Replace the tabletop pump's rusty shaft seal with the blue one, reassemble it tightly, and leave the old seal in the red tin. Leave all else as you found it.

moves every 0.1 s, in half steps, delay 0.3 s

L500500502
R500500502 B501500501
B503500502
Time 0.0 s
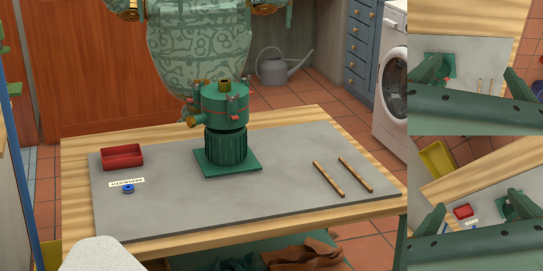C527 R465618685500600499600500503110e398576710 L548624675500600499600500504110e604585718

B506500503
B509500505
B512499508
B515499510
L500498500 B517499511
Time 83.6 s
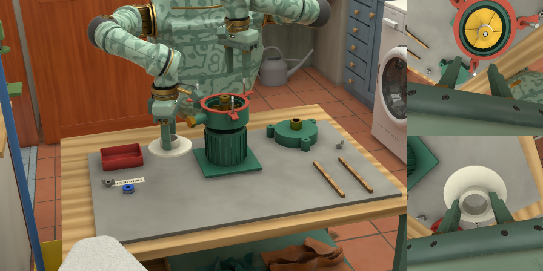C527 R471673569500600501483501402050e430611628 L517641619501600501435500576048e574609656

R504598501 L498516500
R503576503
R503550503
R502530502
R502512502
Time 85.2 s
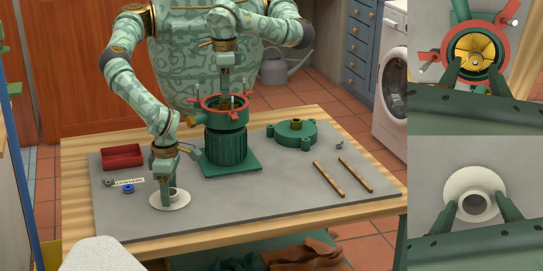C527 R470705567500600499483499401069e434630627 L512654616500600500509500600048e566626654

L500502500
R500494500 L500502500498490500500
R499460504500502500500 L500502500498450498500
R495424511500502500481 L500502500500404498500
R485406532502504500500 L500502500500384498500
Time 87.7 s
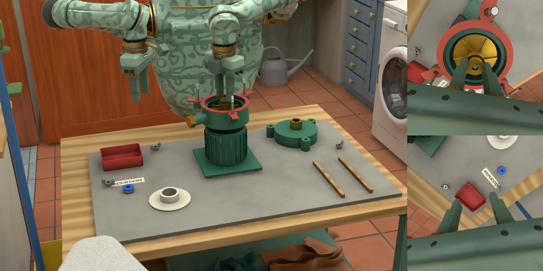C527 R453648603500600500470500405050e396598647 L511656616500600499582500443027e567589661

L502504498500382498500e500498502
L502504498500388498500e500498502
L502502498500400498500e498504498
L502504498500440498500
L502504498500478500500
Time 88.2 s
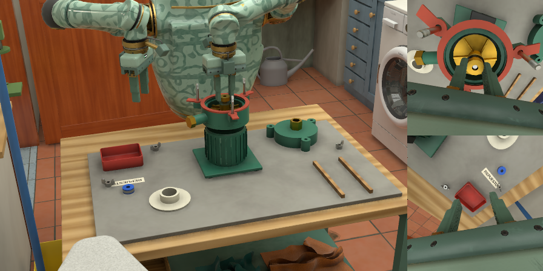C527 R453648603500600500470500405050e396598647 L511656616500600500588500547027e566589661

hold
hold
hold
hold
L502504498500500498513
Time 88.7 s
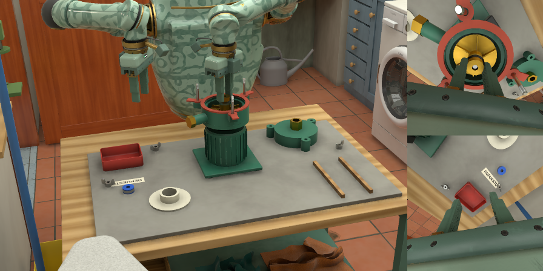C527 R453648603500600500470500405050e396598647 L511656616500600500565501576027e566589661

hold
L500500500
hold
L500496502500526502500
L500498502500574502500
L500500502500608500500
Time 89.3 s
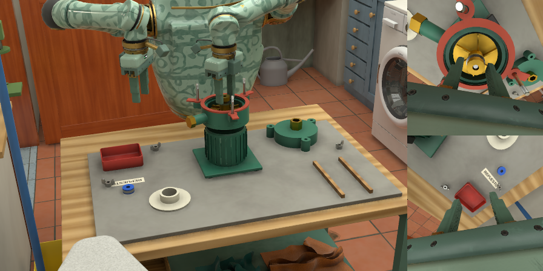C527 R453648603500600500470500405050e396598647 L512656616500600500565500576040e566589661

L500500502500618500500
L500500502500620500500
L500500502500620500500
L500500502500618500500
L500500500500618500500
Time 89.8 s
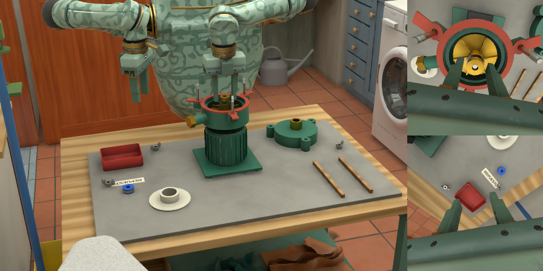C527 R453648603500600500470500405050e396598647 L511656616500600500600500494040e570599658

L500500500500620500500
L500498502500620502500
L500498502500620502500
L500500502500618500500
L498500502500618500500
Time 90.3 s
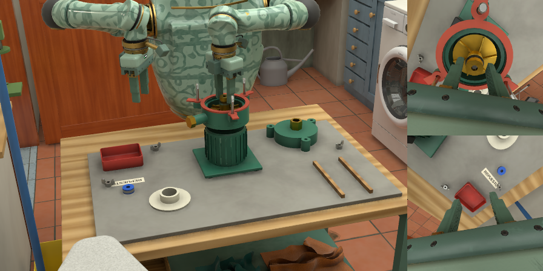C527 R453648603500600500470500405050e396598647 L511656616500600500538500408040e571610655

L498500502498618500500e487544495
L500500500498618502500
L502500500500620502500
L500500502500620500500e494518501
L500500502500618500500e500504502
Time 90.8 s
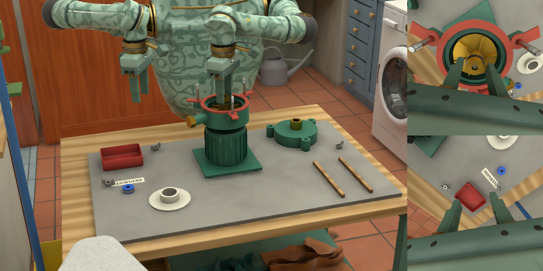C527 R453648603500600500470500405050e396598647 L511656616500600500443500418040e569619654

L500498502498620502500e498498498
L500498502500618502500e500502500
L500498500500606500500e502500502
L500500500500586500500e502496500
L500500502500556500460
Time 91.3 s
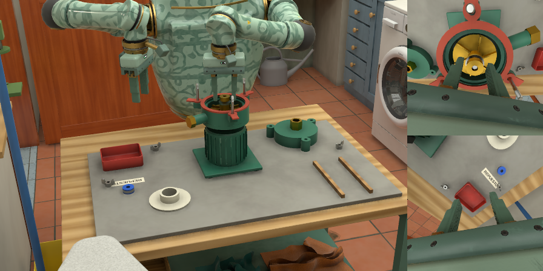C527 R453648603500600500470500405050e396598647 L511657616500600500401500515040e568624654

L502498502500524502500
hold
L500500500500500500500
hold
L500500500
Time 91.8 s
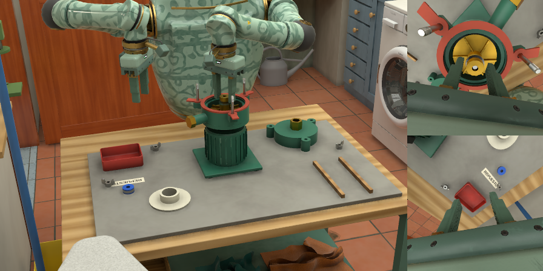C527 R453648603500600500470500405050e396598647 L512656616499600500424499565040e568624654

L500500500498472500500
L500500500498426498500
L500500500500394498500
L500500500500382498500
L500500500500380498500
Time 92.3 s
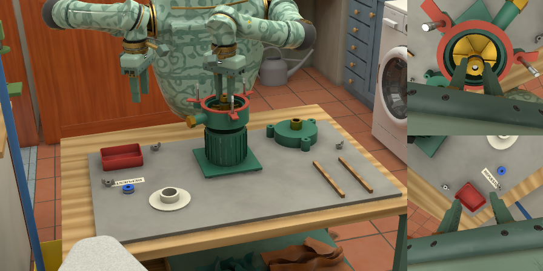C527 R453648603500600500470500405050e396598647 L512656616499600500410500544027e569622654

L500500500502380498500
L500500500502382498500
L500500500502382498500
L500500500502380498500
L500500500502380498500
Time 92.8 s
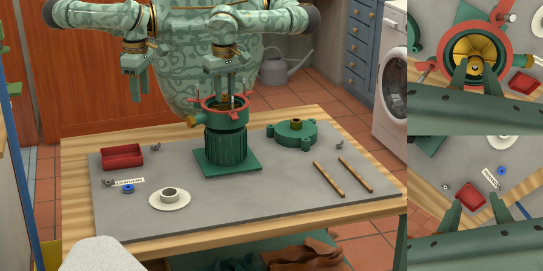C527 R453648603500600500470500405050e396598647 L511656616499600499421499439027e571610656

L502500500502382498500
L502500500502382498500
L502500500502380498500
L502500500502382498500
L502500500502380498500
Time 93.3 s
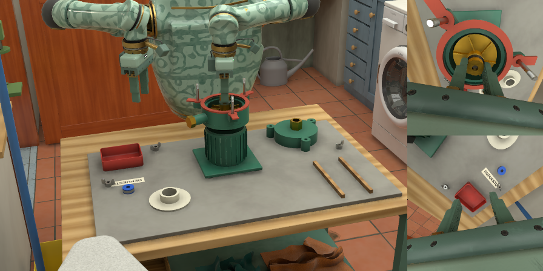C527 R453648603500600500470500405050e396598647 L511656616499600499521499402027e570598658

L502500498502380498500
L502500498502380498500e484480507
L502500498502382498500e496498501
L502500498502382500500e502504498
L502500498502380500500e500500500
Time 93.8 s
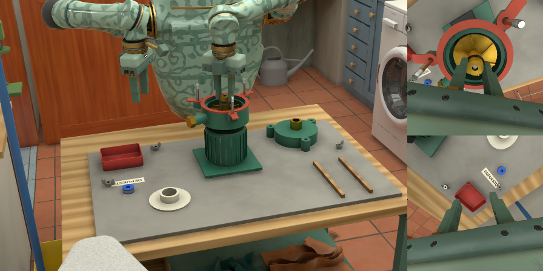C527 R453648603500600500470500405050e396598647 L511656616500600499597500476027e566589661

L502500498500380500500e496498499
L502500498500382498500e496500499
L502500498500386498500
L502500498500394498500
L502500498500422498500
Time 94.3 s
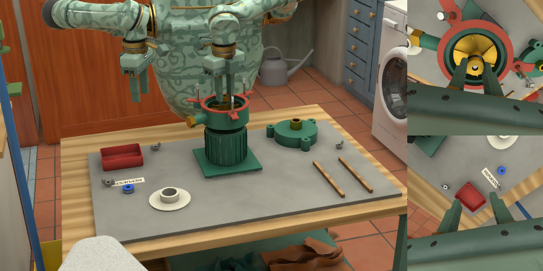C527 R453648603500600500470500405050e396598647 L511656616500600500573500568027e566589661

L502500498500464498500
hold
hold
L502500498500502498513
hold
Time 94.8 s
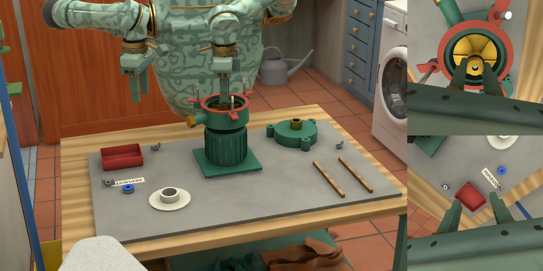C527 R453648603500600500470500405050e396598647 L511656616499600500514500599027e563584663

hold
hold
L499498504500508500500
L499498504500550500500
L500500502500596500500
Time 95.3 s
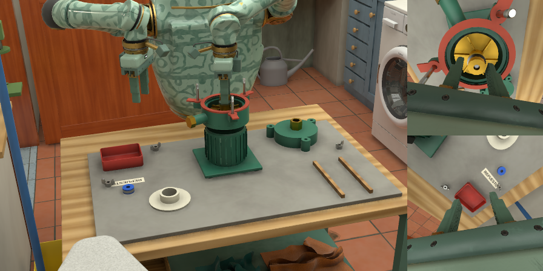C527 R453648603500600500470500405050e396598647 L512656616500600500514500599040e563585663

L500500500500616500500
L500500500502618502500
L500500502502618502500
L500500502500620500500
L500498502498618500500
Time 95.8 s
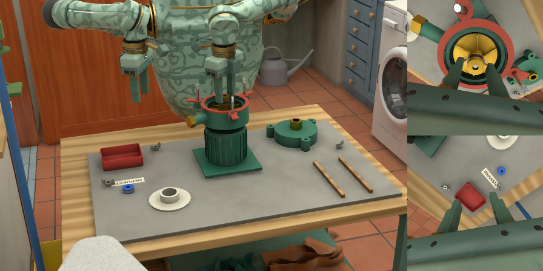C527 R453648603500600500470500405050e396598647 L512656616500600500581500558040e568593660

L500498502500618502500
L500500502500618502500
L500500502500620500500
L500500502500620500500
L498500502500618500500
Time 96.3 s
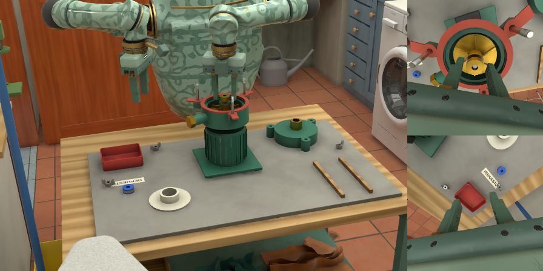C527 R453648603500600500470500405050e396598647 L512656616499600500588501452040e571604657

L500500502498618502500
L500500502498620502500
L500500500500618500500
L500500502500620500500e485544495
L500498502500620500500
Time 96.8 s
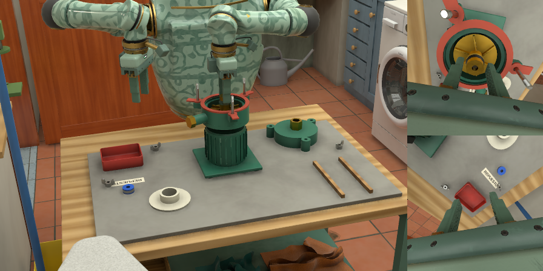C527 R453648603500600500470500405050e396598647 L512656616499600500507500400040e571613655

L500498500498618502500e488528497
L500500500498620502500e498516502
L500500502498618500500e498502500
L500498502500620500500e500498500
L500500502500618502500e502502500
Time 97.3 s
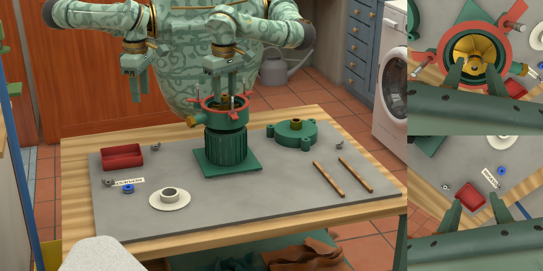C527 R453648603500600500470500405050e396598647 L512656616500600500408500460040e568624654

L500500500500618502500e502502500
L502498502500614500500e502496500
L500498502500586500500
L500498500500552502460e502500500
L500500500500524502500
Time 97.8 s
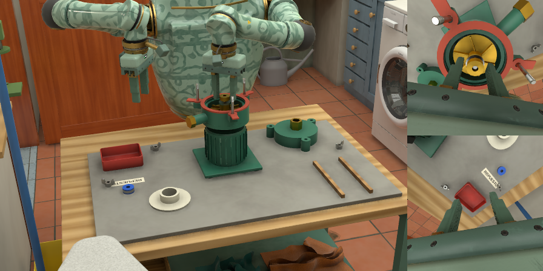C527 R453648603500600500470500405050e396598647 L512656616500600500416500555040e568624654

hold
hold
L502500502500492500500
L502500502500450500500
L502500502500406498500
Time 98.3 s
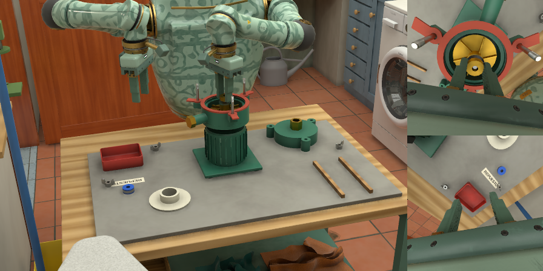C527 R453648603500600500470500405050e396598647 L511656616500600500440500580027e568624654

L502500502500384498500
L502500502500380498500
L502500502500378498500
L502500502502380498500
L500500502502380498500
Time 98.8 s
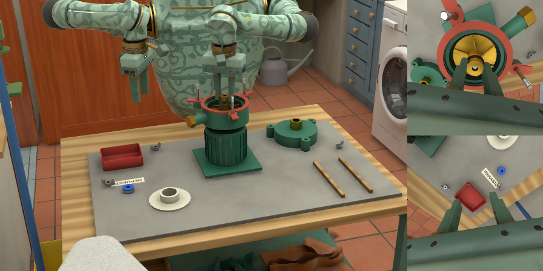C527 R453648603500600500470500405050e396598647 L511656616499600500403499524027e570618655

L500500502502378498500
L500500502502382498500
L500500502502380498500
L500500500502380498500
L500500500502382498500
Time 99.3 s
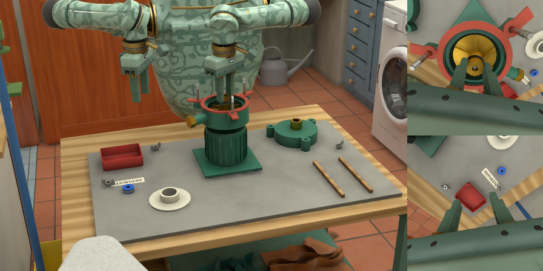C527 R453648603499600500470500405050e396598647 L512656616499600499446499416027e571604657

L500500500502382498500
L500500500502380498500
L500500498502382498500
L500500498502382500500e486474509
L500500498500382500500e495488505
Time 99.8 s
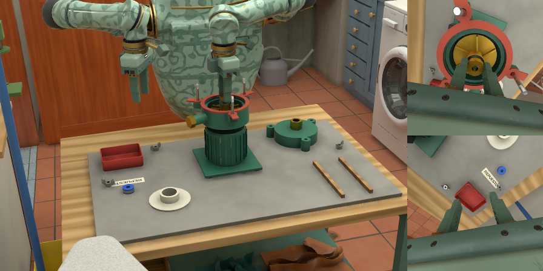C527 R453648603500600500470500405050e396598647 L511656616500600499552500414027e568593660

L500500498500380498500e498498502
L500500498500380500500e498502498
L500500498500380500500e498502498
L503500497500380498500e500502500
L503500497500382498500e500502500
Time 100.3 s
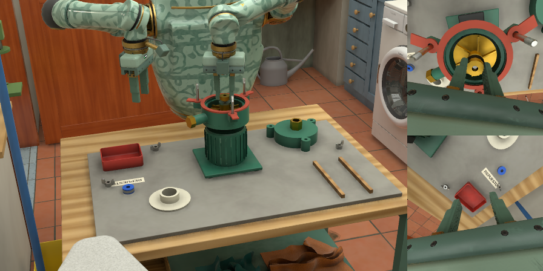C527 R453648603500600500470500405050e396598647 L511656616500600500600500508027e566589661

L502500498500382498500e491492502
L502500498500384498500
L502500498500404498500
L504500499500430498500
L504500499502462498500
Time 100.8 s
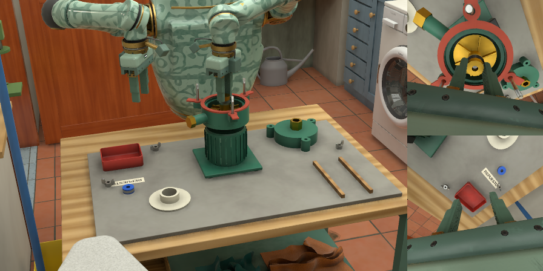C527 R453648603500600500470500405050e396598647 L511656616499600500537501593027e565586662

hold
hold
L504500499500502498513
hold
hold
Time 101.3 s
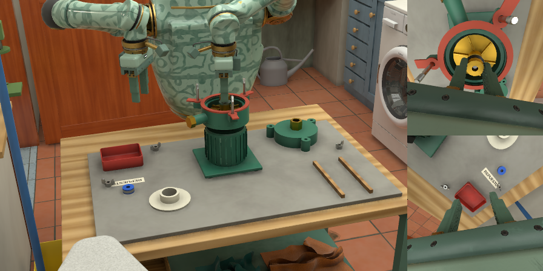C527 R453648603500600500470500405050e396598647 L511656616500600500504500600027e563584664

hold
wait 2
L498498502500508500500
L498498502500548500500
L500500502500592500500
L502500500500614502500
